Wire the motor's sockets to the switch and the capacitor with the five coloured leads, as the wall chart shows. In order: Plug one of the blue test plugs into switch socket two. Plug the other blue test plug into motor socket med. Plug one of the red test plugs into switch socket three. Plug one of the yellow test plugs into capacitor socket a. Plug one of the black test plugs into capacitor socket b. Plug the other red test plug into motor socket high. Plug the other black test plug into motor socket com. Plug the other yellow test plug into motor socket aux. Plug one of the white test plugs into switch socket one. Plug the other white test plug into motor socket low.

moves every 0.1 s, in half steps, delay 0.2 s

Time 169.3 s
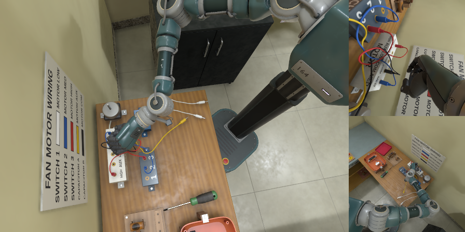C570 R457678295418556511486499401010t517529607i518565608m506543574r490540566l479539560e509628392

R582466536518490467500e493440534
R588478539517490465500e499446534
R588490539516492464500
R586494538514492462500
R583496537513492461500
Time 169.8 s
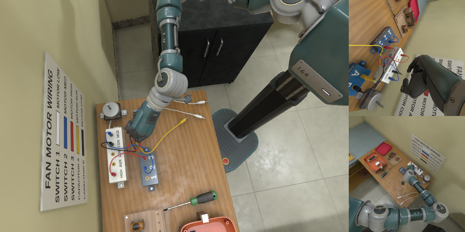C570 R475671303434574514496515401010t517529606i518565608m506543574r490540566l479539560e508616400

R581498537513492461500
R578498534510492461500
R575500534509490462500
R571506533507490461500
R565516530507490461500
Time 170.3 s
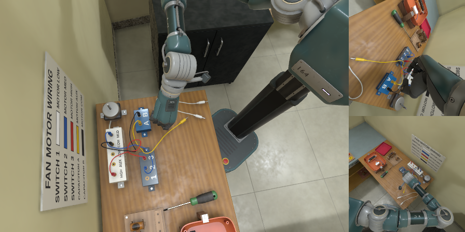C570 R498671313462591518511524404010t517529606i518565608m506543574r490540566l479539560e510608407

R558528525507490461500
R550540522504488461500
R539550519504488461500
R529558514503488462500
R518564508502486463500
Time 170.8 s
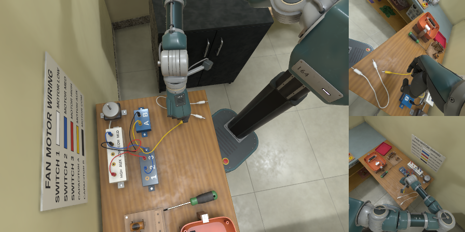C570 R514678320494598521530522407010t517529606i518565608m506543574r490540566l479539560e513606411

R508566503502484463500
R501568501503482465500
R499568499501480466500e487552450
R500568497501482469500e488552446
R499568499501482472500e493554442
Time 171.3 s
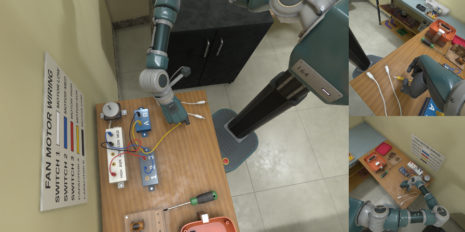C570 R518696322523594524549510413010t517529606i518565608m506543574r490540566l479539560e510616404

R500564500504486478500
R501554499505490485500
R501538499505492490500
R503522500
R503510500
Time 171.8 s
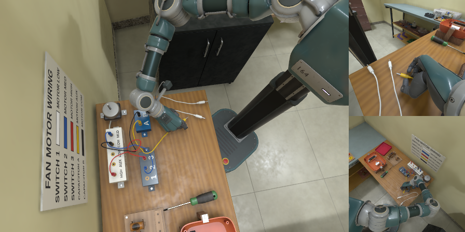C570 R518713322540586531561500421010t517529606i518565608m506543574r490540566l479539560e509631388

hold
hold
R501500499
R506504495
R512508492500498500500
R513514491500496500500
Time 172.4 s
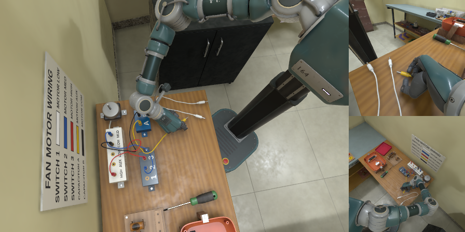C570 R518714322540586532562500421010t517529606i518565608m506543574r490540566l479539560e509632387

R510520493
R507518496
R504512499
hold
hold
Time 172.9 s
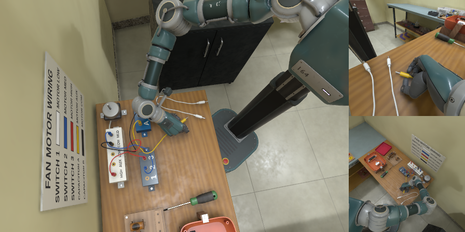C570 R520719320540586533563500422010t518529606i518565608m506543574r490540566l479539560e510635384

hold
Rt500504500i501496500
Rt500505500
Ri500496500
Ri500496500
Ri500496501
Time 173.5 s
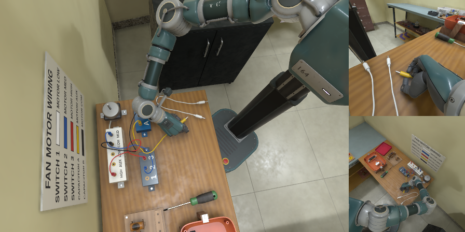C570 R520719320540586532563500422006t518532606i518562607m506543574r490540566l479539560e510635384

Rt499502501i500496501
Rt499500500i500499500
Rt500505497i501495497m500500498r500500498l500500498
Rt501509495i502491495m500500497r500500497
Rt501510495i502490495m500500497l501500497
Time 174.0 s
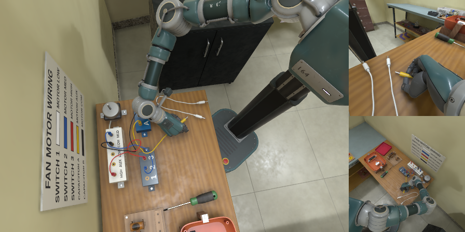C570 R520719320540586532563500422002t518534606i518558608m506543574r490540566l479539560e510635384

Rm500500497r500500497
Rm500500497r500500497l501500497
Rm500500497
Rm500500497r500500497l500500498
Rm500500497l500500498
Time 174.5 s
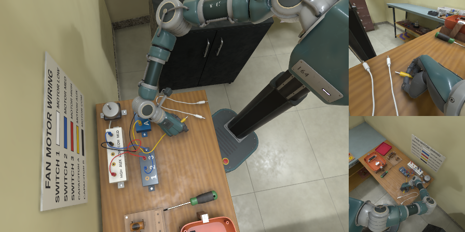C570 R520719320540586532563500422000t518535605i519557607m506544569r490540561l479539556e510635384

R504498502t501511494i502489494m500500497r500501497l500500498
R504490502499500501500m500500497l500501498
R504474502497500506500t501509496i501491496l500501498
R504454502493502510500t500505498i498494498m500501498r499501498
R506436500488504514500l500501499
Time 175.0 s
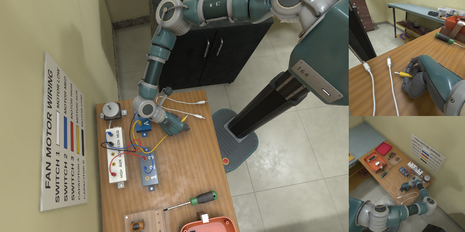C570 R520717321538587532563500422000t518535606i521557607m506544564r491541557l479540552e510633386

R506416503485506519500m500501499r499501499
R504402502482506525500r500502499l500501499e501428569
R503394500478506529500e507422570
R499394496476506530500e514426566
R488400490476508530500e518436555
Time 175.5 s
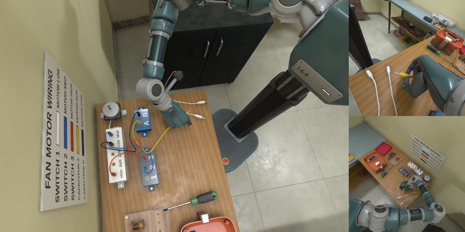C570 R519694320521596516559501420001t517535606i518557608m506545563r490543555l478542551e510617402

R474412481476508530500e514448536
R457428468477506532500t501507496i501494496
R445446458477506532500t501508496i502492496
R434466449477508532500t501506497i501495497
R424480444477508532500
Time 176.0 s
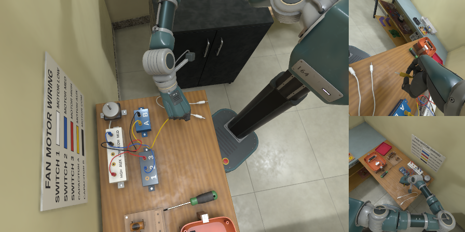C570 R509673313492600494554500416001t517535606i519557608m506545563r490543555l478542551e513605411

R419492441479506533500i501494497
R418498440479506533500t501507496i501493496
R419502439477506534500t501509496i501492496
R418504440479508536500t501510495i501491495
R418504440480508535500t501511494i502490494
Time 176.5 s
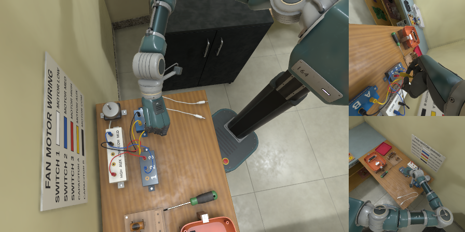C570 R488670299466592478550498413001t518535606i519557608m506545563r490543555l478542551e510609407

R418508440480506535500t501512493i502489493e486532458
R420514440479506536500e488534457
R423524443480506537500
R431538449482506536500t502512494i502489494
R445552458482506533500
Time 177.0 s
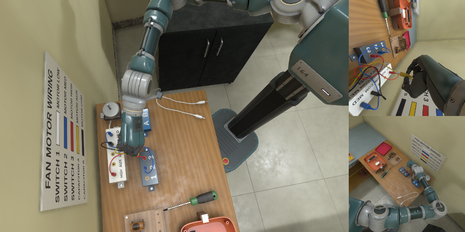C570 R464671282438571466545497411000t517535606i519557607m506545563r490543555l478542551e507618396

R462562467485506530500
R475564479488506525500
R491558490491504519500
R499546496494502514500t501511494
R503530500t501507496i501493496
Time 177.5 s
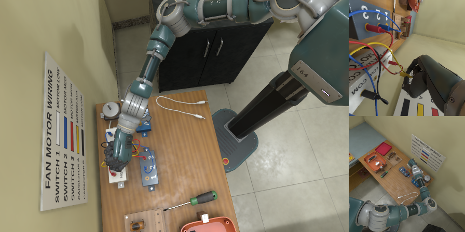C570 R451685273421548462542496409000t518535606i519557607m506545563r490543555l478542551e510635385

R503514500t501505498i501495498
R503506500
Rt501506497
Ri501494497
hold
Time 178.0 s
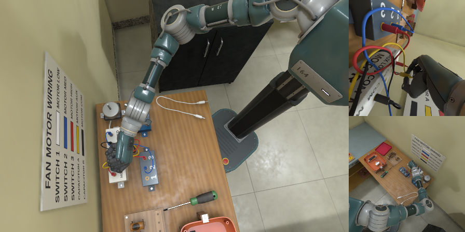C570 R450690273419543461541496409001t518535606i519557608m506545563r490543555l478542551e514642383

hold
R506502497
R506506497
R507508499
R506506500
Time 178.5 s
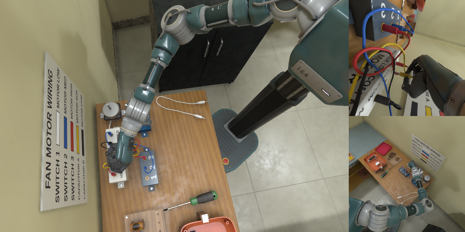C570 R451691273419543461541496409001t518535606i519557608m506545563r490543555l478542551e514642382

R504504499
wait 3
R503498500
R503500500
R503504500
R503506500
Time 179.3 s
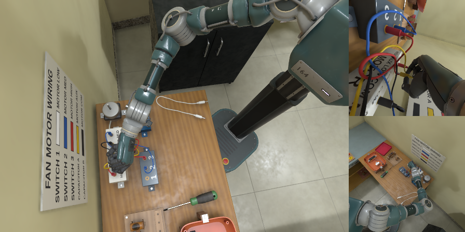C570 R451692273419543461541496409001t518535606i519557608m506545563r490543555l478542551e514643382

R503504500
R503502500
R504502502
hold
R504500499
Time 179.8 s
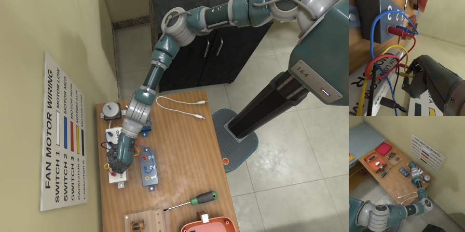C570 R451694273419543461541496409001t518535606i519557608m506545563r490543555l478542551e514643381

hold
hold
R503494500
R503492500
R501490499
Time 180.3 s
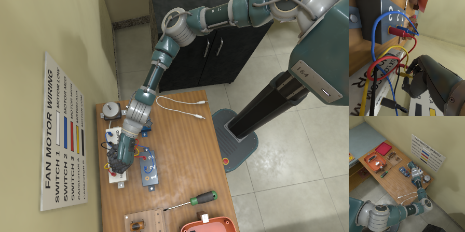C570 R451694273419543461541496409001t518535606i519557608m506545563r490543555l478542551e514643381

R501492499
R499494501
R495498507
R493498510
R494498508
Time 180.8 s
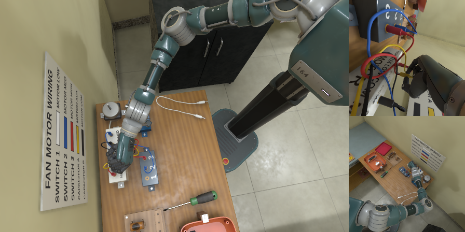C570 R450693273419543461541496409001t518535606i519557608m506545563r490543555l478542551e514642382

R501498501
R510500493
R515498489
R513500491
R509498495
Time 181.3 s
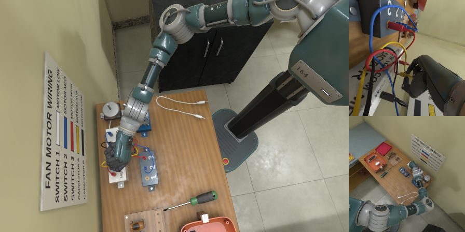C570 R449693274419543461541496409001t518535606i519557608m506545563r490543555l478542551e513641382

R506498497
hold
hold
R506498500
R508498500
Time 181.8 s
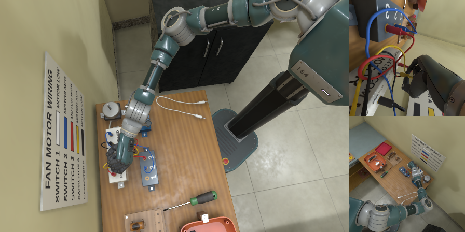C570 R451693273419543461541496409001t518535606i519557608m506545563r490543555l478542551e514642381

hold
R506498500
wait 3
R503500500
R503502500
R503502500
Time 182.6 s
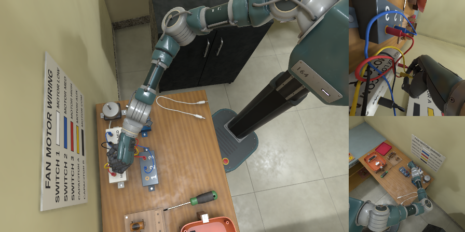C570 R451693273419543461541496409001t518535606i519557608m506545563r490543555l478542551e515643382

R503504500
R503504500
R503504500
hold
hold
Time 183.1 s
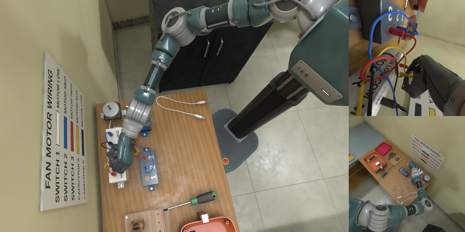C570 R451694273419543461541496409001t518535606i519557608m506545563r490543555l478542551e514643382

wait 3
R504502502
hold
R503498500t500507497
Rt501508496i502492496
hold
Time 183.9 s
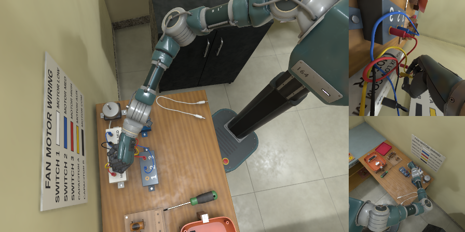C570 R451694273419543461541496409001t518535606i519557608m506545563r490543555l478542551e515643382

hold
hold
hold
R504504502t500507497i500493497
R503510500t501509495i501491495r500500501
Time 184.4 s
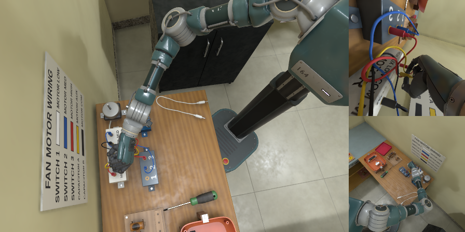C570 R451694273419543461541496409001t518535606i520557608m506545563r490543555l478542551e514643382

R503516500503500494500t501513493i501488493
R503522500506500486500t502515492i502486491
R503522500509500483500t503517490i500484489
R504522504509500483500t505519489i498482487
R503522503508500488500t506521487i502480485
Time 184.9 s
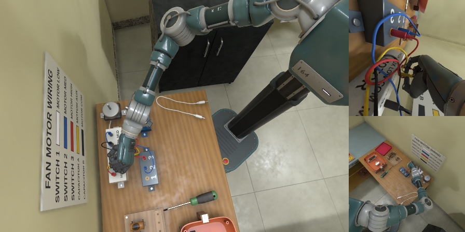C570 R451696273421547461541495409000t515536606i524557609m506545563r490543556l478542551e512641380

R503518503506500492500t507523486i504478484
R504518504
hold
hold
R506510503t508522486
